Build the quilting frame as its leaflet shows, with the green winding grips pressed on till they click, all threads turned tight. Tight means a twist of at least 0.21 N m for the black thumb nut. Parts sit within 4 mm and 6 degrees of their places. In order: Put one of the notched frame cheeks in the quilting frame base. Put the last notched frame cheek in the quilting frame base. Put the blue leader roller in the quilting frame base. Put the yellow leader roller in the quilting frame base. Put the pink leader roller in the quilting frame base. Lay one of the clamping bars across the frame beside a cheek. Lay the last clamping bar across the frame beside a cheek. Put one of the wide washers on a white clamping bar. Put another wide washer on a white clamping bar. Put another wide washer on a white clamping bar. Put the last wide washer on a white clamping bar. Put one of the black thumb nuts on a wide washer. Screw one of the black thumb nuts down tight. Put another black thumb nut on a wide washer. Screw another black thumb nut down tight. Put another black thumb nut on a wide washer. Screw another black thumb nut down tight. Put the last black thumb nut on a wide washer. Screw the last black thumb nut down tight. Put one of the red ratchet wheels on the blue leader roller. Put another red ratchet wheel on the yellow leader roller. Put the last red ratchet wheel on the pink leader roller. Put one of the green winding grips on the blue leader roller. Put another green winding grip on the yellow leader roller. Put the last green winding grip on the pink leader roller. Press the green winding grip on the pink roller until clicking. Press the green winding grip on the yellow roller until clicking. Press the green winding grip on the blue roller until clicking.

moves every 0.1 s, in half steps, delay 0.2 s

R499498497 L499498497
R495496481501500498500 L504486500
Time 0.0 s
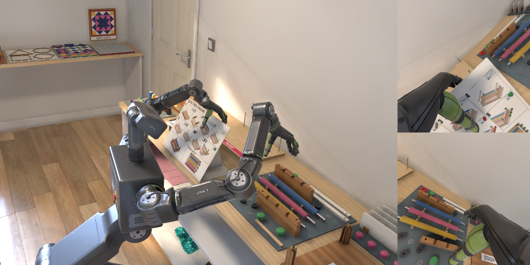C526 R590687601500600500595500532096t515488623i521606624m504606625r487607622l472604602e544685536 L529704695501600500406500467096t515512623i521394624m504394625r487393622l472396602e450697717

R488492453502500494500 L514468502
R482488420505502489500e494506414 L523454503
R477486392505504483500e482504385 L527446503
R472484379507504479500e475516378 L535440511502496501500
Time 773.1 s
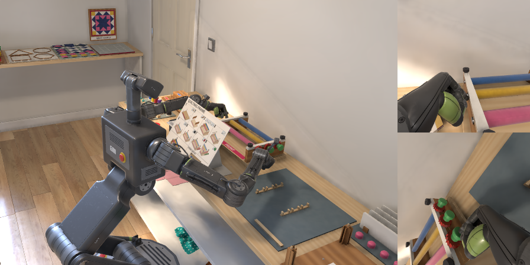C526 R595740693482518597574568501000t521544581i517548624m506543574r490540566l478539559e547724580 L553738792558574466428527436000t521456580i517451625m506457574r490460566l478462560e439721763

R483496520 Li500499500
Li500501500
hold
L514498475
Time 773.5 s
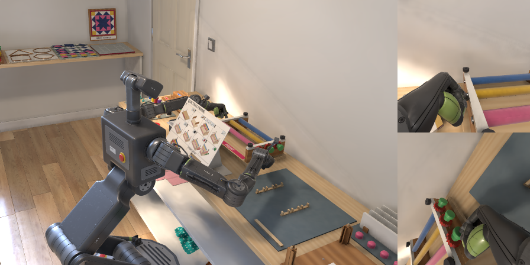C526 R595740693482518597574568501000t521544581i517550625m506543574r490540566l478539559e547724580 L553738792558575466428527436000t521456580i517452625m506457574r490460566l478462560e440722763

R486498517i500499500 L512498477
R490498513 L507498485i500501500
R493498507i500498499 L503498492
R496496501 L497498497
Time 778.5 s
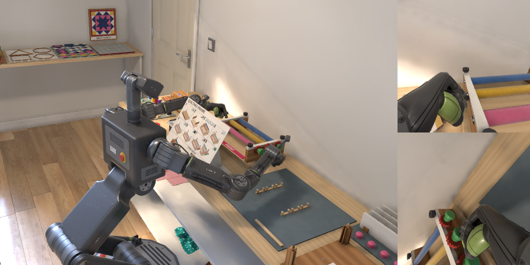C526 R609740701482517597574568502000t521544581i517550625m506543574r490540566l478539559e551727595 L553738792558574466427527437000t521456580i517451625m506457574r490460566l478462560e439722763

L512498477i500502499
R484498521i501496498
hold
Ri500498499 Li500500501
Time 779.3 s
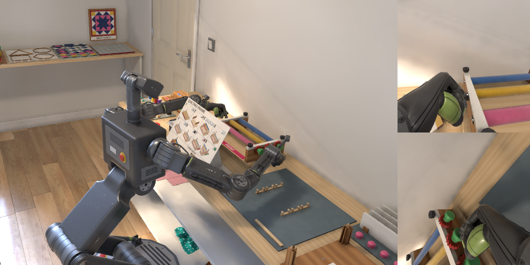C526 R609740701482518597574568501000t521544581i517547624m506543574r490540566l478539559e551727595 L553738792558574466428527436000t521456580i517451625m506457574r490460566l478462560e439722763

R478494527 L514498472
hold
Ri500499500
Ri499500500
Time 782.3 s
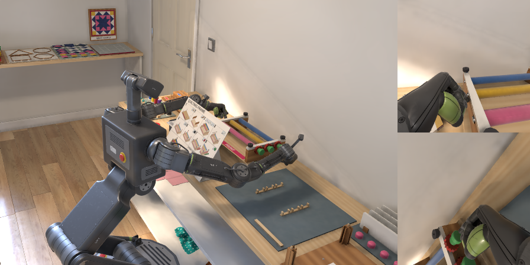C526 R625740706481517597573568503000t521544580i517548624m506543574r490540566l478539559e554724614 L553738792557574465427527437000t521457580i518456623m506457574r490460566l478462560e439722763

R491496508 Li500498501
R491496508
R491498508
R491498508i500499500
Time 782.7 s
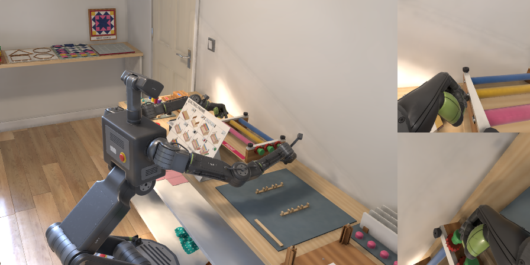C526 R624739708481517597573568503000t521544580i517548624m506543574r490540566l478539559e554725615 L553738792557574465427527437000t521456580i517452624m506457574r490460566l478462560e439722763

R491498511
R497498500i500501500
hold
Li499499500
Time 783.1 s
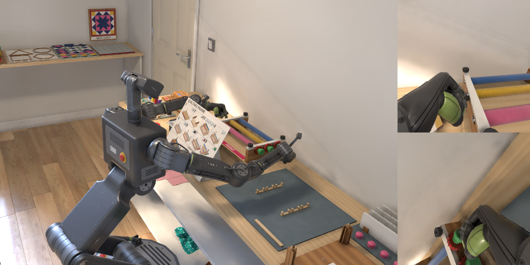C526 R624739709481517597573568503000t521544580i517546624m506543574r490540566l478539559e554725615 L553738792557574465427527437000t521456580i518453624m506457574r490460566l478462560e439722763

hold
Li500499500
hold
Ri499503501
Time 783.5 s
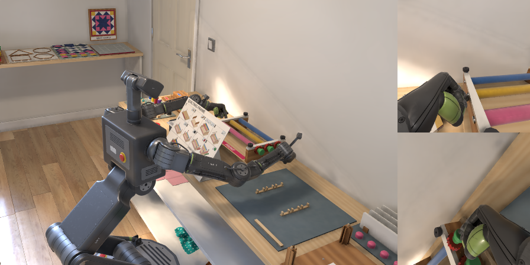C526 R624740709481517597573568503000t521544580i518545624m506543574r490540566l478539559e554725615 L553738792557574465427527437000t521456580i517454624m506457574r490460566l478462560e439722763

R494496503 L499498496i500498501
R493496507i499504501 L500498492
R491498508i499504501 L502498490
R490498513 L504498487i499498501
R489498514i499505502 L507498485
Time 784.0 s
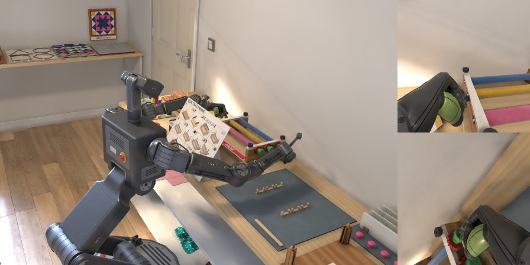C526 R624739709481517597573568503000t521544580i517546624m506543574r490540566l478539559e554725615 L553738792558574465427527437000t521456580i518453624m506457574r490460566l478462560e439722763

R487498518 L509498483
R486498520 L510500479
R483498522 L512500477i500499500
Ri500502501 Li499500500
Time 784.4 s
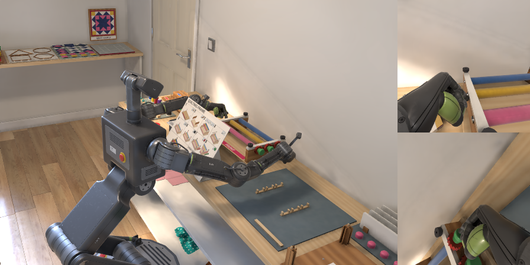C526 R624739709482517597574568502000t521544580i517548625m506543574r490540566l478539559e554725615 L553738792558574466427527437000t521456580i517453624m506457574r490460566l478462560e439722763

R486500522 Li500499500
Ri500501500 Li499498501
Li500499500
R484498521i499503501 L512498477i499498501
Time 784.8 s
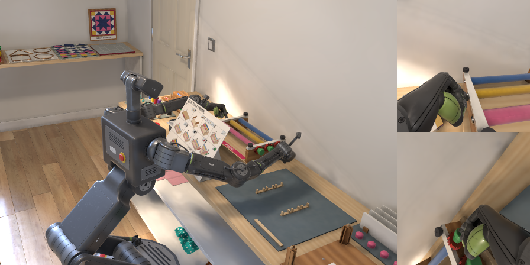C526 R624739709482517597574568501000t521544580i517548625m506543574r490540566l478539559e554725616 L553738792558574466428527436000t521456580i517453624m506457574r490460566l478462560e439722763

R481498524i499503501 L514498475
R481498527i499505501 L514500472
R478498529i499503501 L517500469
R478500532 L519500468
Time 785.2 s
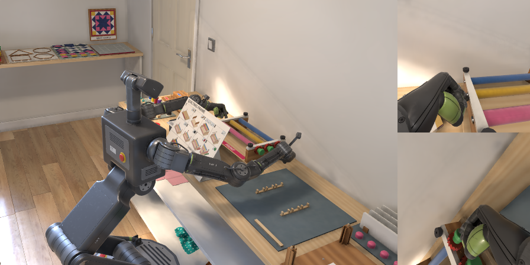C526 R624739709482517597574568501000t521544580i517548625m506543574r490540566l478539559e554725615 L553738792558575467428527436000t521456580i517453624m506457574r490460566l478462560e439722763

R478500532i499504501 L522500468i500499500
Ri500501500
hold
Ri499503501 Li499496501
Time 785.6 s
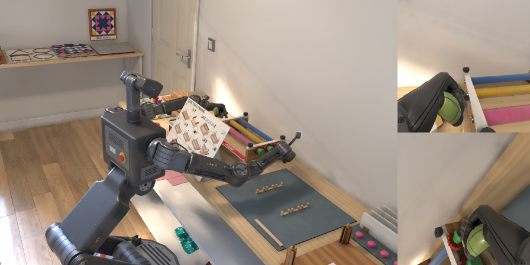C526 R624739709483518597574568501000t521544580i517549625m506543574r490540566l478539559e553725615 L553738792558575467428527436000t521456580i517452624m506457574r490460566l478462560e439722763

R478498532 L519500465
R476498535 L520500463i499495502
R474500536i499502501 L523502463i499495502
R476500538 L524502462i500501500
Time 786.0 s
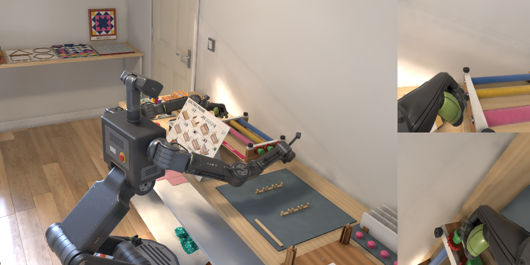C526 R624739709483518597574568501000t521544580i517548625m506543574r490540566l478539559e553725615 L553738792558575467428527436000t521456580i517451624m506457574r490460566l478462560e439722763

Li500499500
Li500499500
Ri500500499 Li500501500
Ri500501500 Li500499500
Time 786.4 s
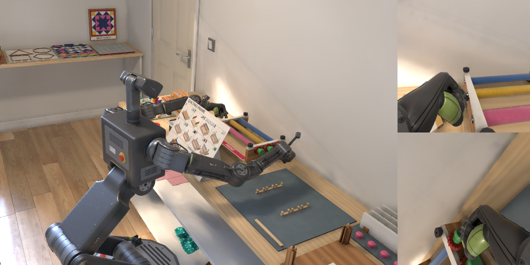C526 R624739709483518597574567500000t521544580i517549625m506543574r490540566l478539559e554725615 L553738792558575467428527436000t521456580i517452624m506457574r490460566l478462560e439722763

R473500541i499503501 L524502459i500499500
R470498544i500500501 L526502458i500501499
Li500501500
hold
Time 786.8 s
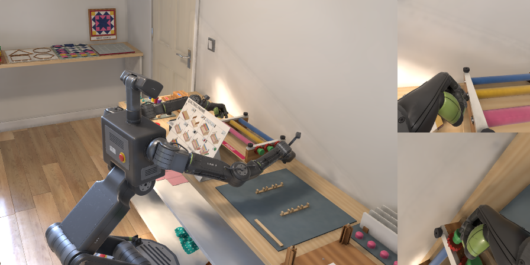C526 R624739709484518597574567500000t521544580i517548625m506543574r490540566l478539559e554725615 L553738792558575468429527436000t521456580i517452624m506457574r490460566l478462560e439722763

hold
Li501504498
L526502455
R470500544 L527502454i501505498
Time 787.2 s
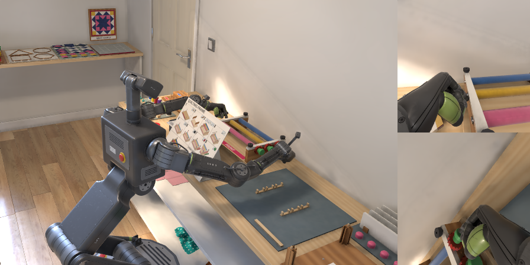C526 R624739709484518597574567500000t521544580i517548624m506543574r490540566l478539559e553725615 L553738792558575468429527436000t521456580i517453624m506457574r490460566l478462560e439722763

R468500545i499502501 L527502451i501503499
R468500548 L529504449i501505498
R467500549 L530504448i501506498
Ri500501500 L530504448
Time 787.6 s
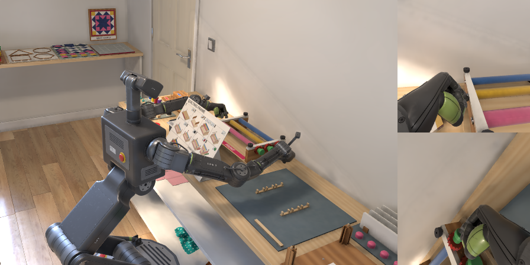C526 R624739709484518597574567500000t521544580i517548625m506543574r490540566l478539559e553725615 L553738792558575468429528435000t521456580i517453624m506457574r490460566l478462560e439722763

Ri500499500 Li501508497
Li501505498
Ri500501500
R468500548i500499500 L527502451i501504498
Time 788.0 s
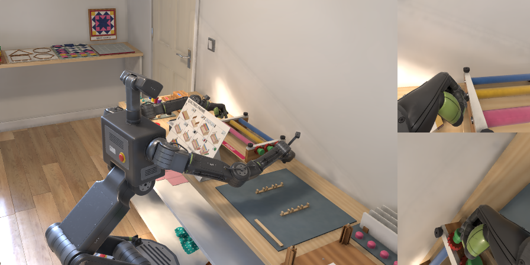C526 R624739709484518597574567499000t521544580i517548625m506543574r490540566l478539559e553725615 L553738792558575468429527435000t521456580i518454624m506457574r490460566l478462560e439722763

R473500541 L523500458i501505498
R477498531 L517500466
R481498524i500499500 L512498475
R487498515 L507498482
R490498507 L502496490
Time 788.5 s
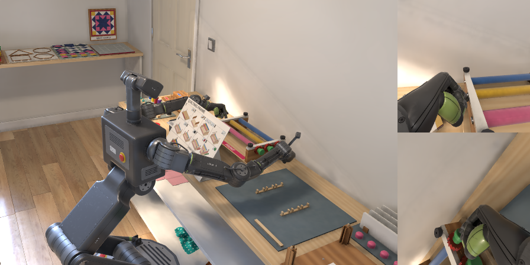C526 R624739709483518597574567501000t521544580i517549625m506543574r490540566l478539559e554725615 L553738792558575467428527436000t521456580i518454624m506457574r490460566l478462560e439722763

R496496499 L497496497
R500496492
R504496484 L497498497i501503499
R509496480 L497498497
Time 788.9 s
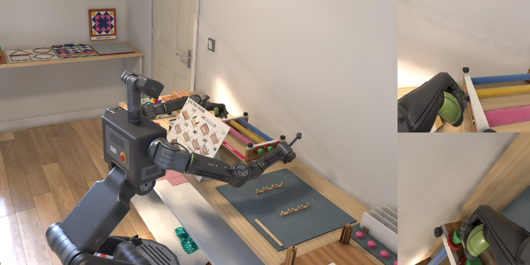C526 R624739709481517597573568503000t521544580i517546624m506543574r490540566l478539559e554725615 L553738792557574465427527437000t521457580i518456623m506457574r490460566l478462560e440722763

R507498482
Li500501500
R499498496 Li499500500
hold
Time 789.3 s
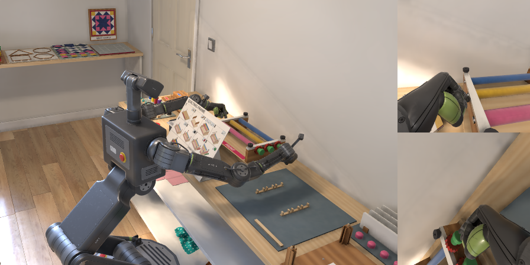C526 R626739706481517597573568503000t521544580i517547624m506543574r490540566l478539559e554725614 L553738792557574465427527437000t521456580i519456623m506457574r490460566l478462560e439722763

hold
Li499499500
R493496501 Li499498501
R490496504
R491496506
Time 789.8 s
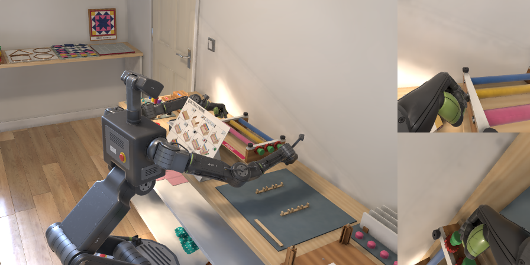C526 R626739706481517597573568503000t521544580i517547624m506543574r490540566l478539559e554725614 L553738792557574465427527437000t521456580i518456623m506457574r490460566l478462560e440722763

R493498507 Li499498501
R491496508 Li499497501
R491498508 Li499496501
R493498507 Li499496501
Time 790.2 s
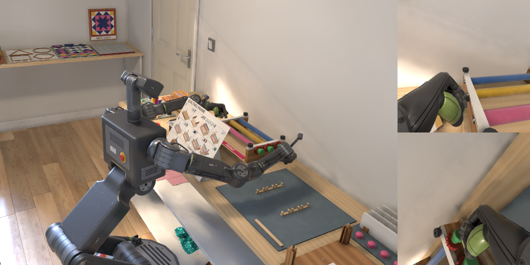C526 R624739707481517597573568503000t521544580i517547624m506543574r490540566l478539559e553725614 L553738792557574465427527437000t521456580i518454624m506457574r490460566l478462560e440722763

R493498507
R494496508 Li499496501
R494496508i500502501 Li499495501
R499498499 L499498499
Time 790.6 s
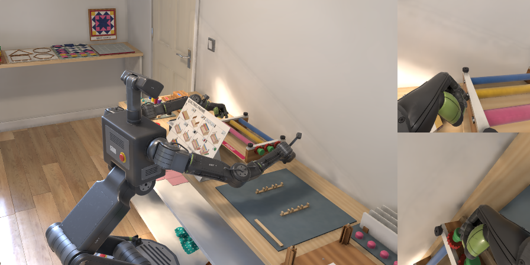C526 R624739709481517597573568503000t521544580i517546624m506543574r490540566l478539559e553725615 L553738792557574465427527437000t521456580i517451624m506457574r490460566l478462560e440722763

Li498494502
R497498500i499502501 Li500502500
Ri500501500 Li500503499
hold
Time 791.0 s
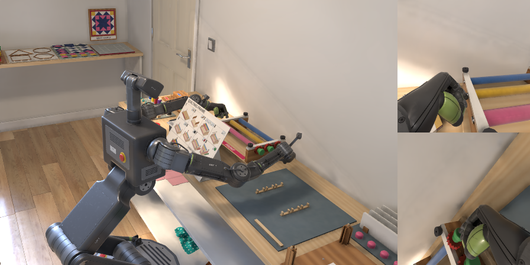C526 R624739709481517597573568503000t521544580i517548625m506543574r490540566l478539559e553725615 L553738792557574465427527438000t521456580i517449625m506457574r490460566l478462560e440722762

Ri500501500 Li500500499
Li499498500
R494496503 L497496494i500504498
R494496506i499503501 L500498492i501506498
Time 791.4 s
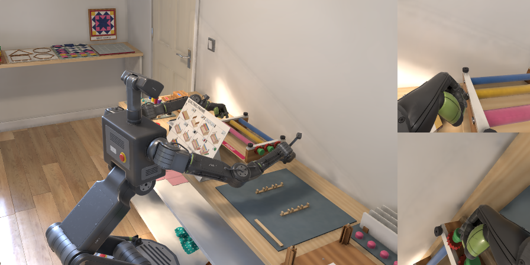C526 R624739709481517597573568503000t521544580i518546624m506543574r490540566l478539559e553725615 L553738792557574465427527437000t521456580i517449625m506457574r490460566l478462560e440722762

R491496508 L502498490i501509497
R490496510 L503498489i502510497
R489496514i499503501 L503498486i502511496
R486498517 L504498482i502512496
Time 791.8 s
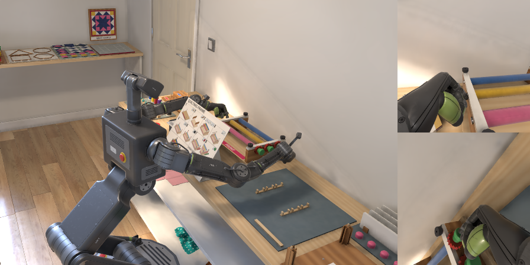C526 R624739709481517597573568502000t521544580i517547624m506543574r490540566l478539559e553725615 L554738792558574465427527437000t521456580i517450625m506457574r490460566l478462560e439722763

R486496520i499503501 L506498480i502512495
R484498521 L507498479i502513494
hold
Li502511495
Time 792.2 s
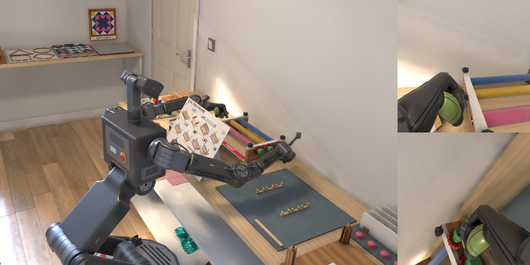C526 R624739709482517597574568502000t521544580i517548624m506543574r490540566l478539559e553725615 L554738792558574466428527436000t521456580i517451625m506457574r490460566l478462560e439722763

L506500477i502510496
Ri499503501
R483496522 L507498476
R481498524 L509498475
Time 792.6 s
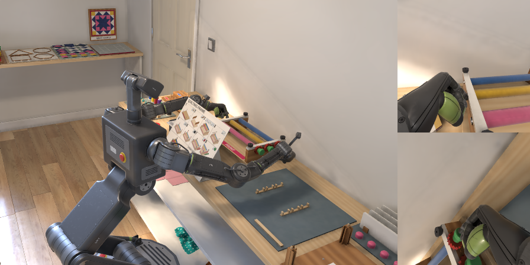C526 R624739709482517597574568502000t521544580i517548625m506543574r490540566l478539559e553725615 L554738792558574466428527436000t521456580i517450625m506457574r490460566l478462560e439723763

R480498528 L510498470
R478498529 L513500468
R477498531 L515500466
hold
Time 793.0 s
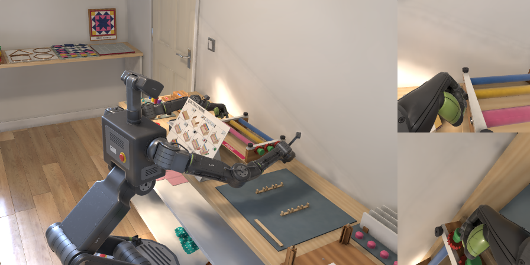C526 R624739709483517597574568501000t521544580i517549625m506543574r490540566l478539559e553725614 L554738791558574467428528436000t521456580i517449625m506457574r490460566l478462560e439723763

hold
R477498531i500501500 L515500463
R476498532 L516500462
R476500535 L517500461
R474500536i500497499 L519500459
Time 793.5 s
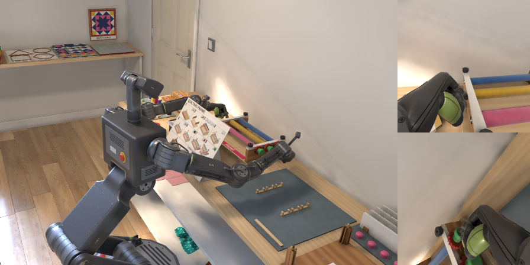C526 R624739709483518597574568501000t521544580i517550625m506543574r490540566l478539559e553725614 L553738791558574467429527436000t521456580i517449625m506457574r490460566l478462560e439723763

Ri500499500
Ri500499500
hold
hold
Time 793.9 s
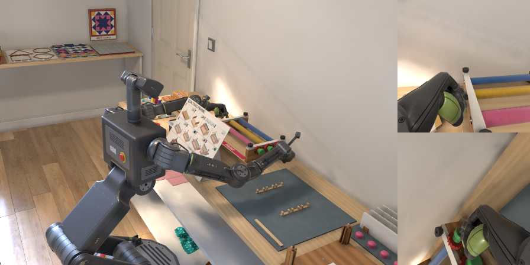C526 R624739709483518597574567500000t521544580i517549625m506543574r490540566l478539559e553725614 L553738791558574467429528435000t521456580i517449625m506457574r490460566l478462560e439723763

R473500538 L520500458
R471500539 L520500455
R470498541i500499500 L522500454
R468500542 L523500452
hold
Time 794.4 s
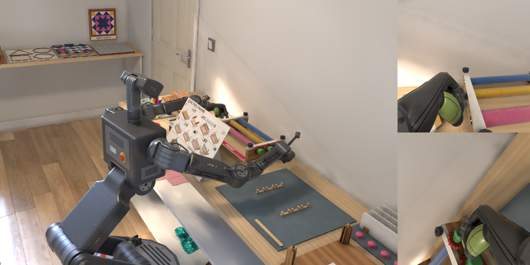C526 R623739709484518597574567500000t521544580i517548625m506543574r490540566l478539559e553725614 L553738791558575468429528435000t521456580i517449625m506457574r490460566l478462560e439723763

hold
R474500536 L520500461
R478498529 L514500469
R483498522 L509498475
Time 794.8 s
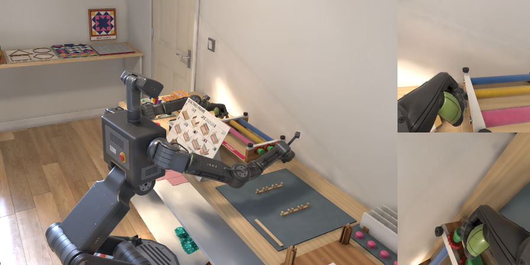C526 R623739709484518597574567500000t521544580i517549625m506543574r490540566l478539559e553726614 L553738791558575468429527435000t521456580i517449625m506457574r490460566l478462560e439723763

R487498515i500498499 L504498482
R490496507 L500498489
R496494499 L496498496
R503494486i499500500 L493498501i502512495
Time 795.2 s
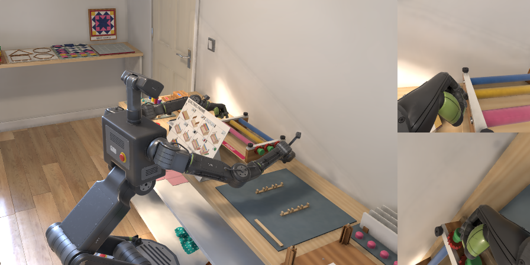C526 R624739709482517597573568502000t521544580i517548624m506543574r490540566l478539559e553725614 L553738792558574466428527437000t521456580i517449625m506457574r490460566l478462560e439723763

R513496470i500501500 L490498504
R517498461i500500501 L489498508
R515498466 L490496510i500503499
R509498480 L494498508i499494503
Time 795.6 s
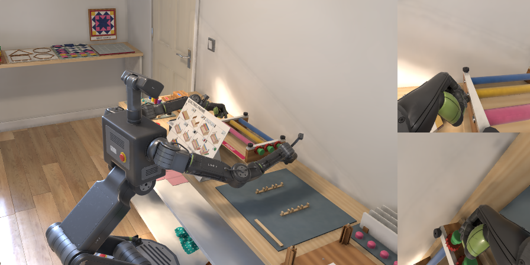C526 R626739705481517597573568503000t521544580i517548624m506543574r490540566l478539559e554725614 L552738792557574465427527437000t521456580i519460621m506457574r490460566l478462560e439723763

Li498492504
hold
hold
R482476484496496490500 L494474503i500499500
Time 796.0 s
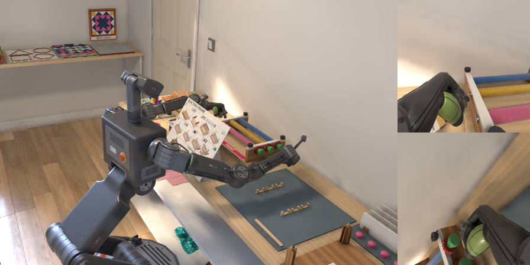C526 R628739701481517597573568503000t521544580i517547624m506543574r490540566l478539559e554725613 L552738794557574465427527437000t521456580i517453624m506457574r490460566l478462560e439723763

R466456466492490480500 L491450506
R452436449485482467500 L491436506
R440422441478474455500e497472417 L491434506503500500500
R436418440474468447500e495460421 L480432503513500504500i500498501
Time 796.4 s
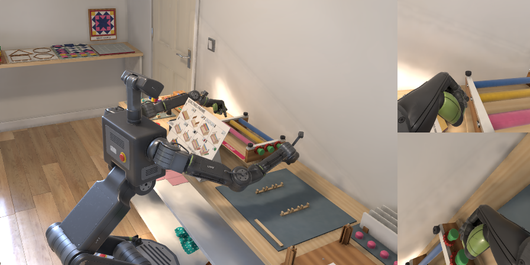C526 R623733697478523595580560504000t521544580i517547624m506543574r490540566l478539559e554725606 L551732795557574465427527437000t521456580i518454624m506457574r490460566l478462560e439720763

R438422443472466443500 L463432497527500510500
R443424447474466442500 L435432488542500515500e435456530
R443426450474466442500 L411436478552500519500
R443428450471466442500 L396442476555502519500
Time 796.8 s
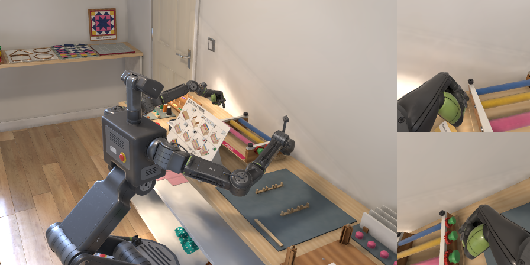C526 R609716682473554580596522517000t521544580i517547624m506543574r490540566l478539559e551716585 L543716795552583480425534443000t521456580i518453624m506457574r490460566l478462560e432710768

R444430451471466442500 L393446476552502519500
R443432453472466443500 L391448480541502516500
R441432451472466443500 L390448485528500512500
R438428448474466442500 L387448490514500506500
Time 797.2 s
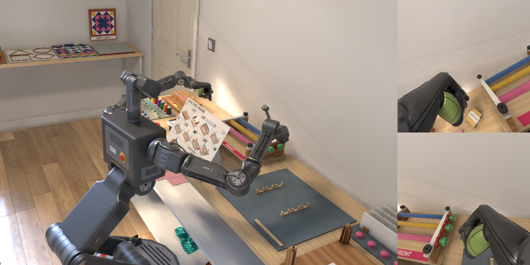C526 R598704672484577562592490537000t521544580i517547624m506543574r490540566l478539559e549711578 L523705791542590510420542456000t521456580i518452625m506457574r490460566l478462560e417705772

R436426446472468443500 L386448492
R431424441474470447500 L387448493500502503500
R433426440476472453500 L387448493e415484485
R445440450483478466500 L386448492e413486479
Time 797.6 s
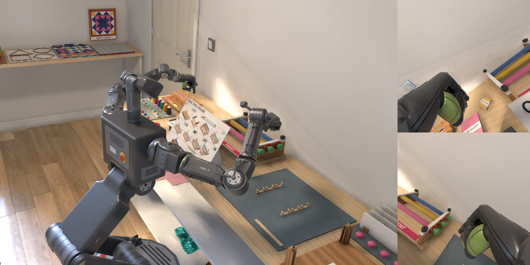C526 R584687658511590541566463565000t521544580i517547624m506543574r490540566l478539559e544704568 L496693789538590519419543460000t521456580i518452625m506457574r490460566l478462560e393700772

R462456464490486479500 L387448490e417488475
R480476483496494490500 L391452489
L398456490
L417464492
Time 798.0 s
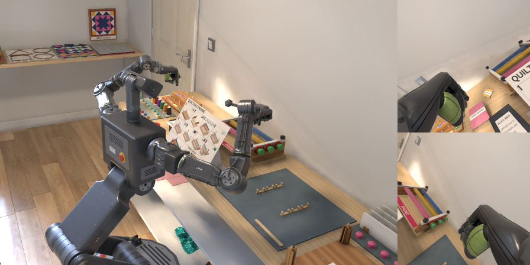C526 R576677649524590535551457575000t521544580i517547624m506543574r490540566l478539559e542701565 L472683787538590519419543461000t521456580i518452625m506457574r490460566l478462560e375698767

L442474495
L472486497
L493496499
hold
